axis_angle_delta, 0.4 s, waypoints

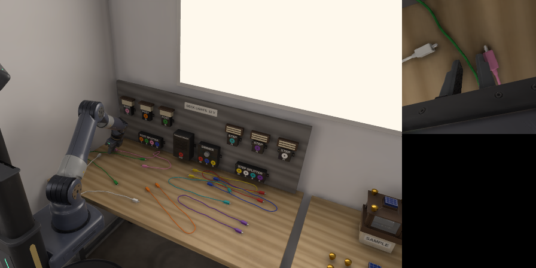R 590 248 18, 0 41 -91, 100 4 1, 24. Base. Camera -563 -925 1037, 78 38 -49, 46 -89 4

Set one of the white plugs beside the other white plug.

position: 0.0 -0.7 1.5
